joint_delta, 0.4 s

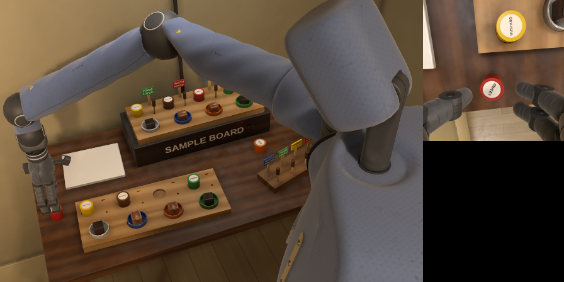R joints 89 34 -116 66 -65 10 9, 924 -376 86, 0 0 -100, -43 90 1, 56, tips 0 -40 177, 15 38 178, -15 38 178. Torso joints 890. Base. Camera 110 559 1298, 23 -71 -66, -96 -27 -4

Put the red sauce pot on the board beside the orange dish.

R512491469497523520436499t500501499i500500500m500500500 T497 B500500500
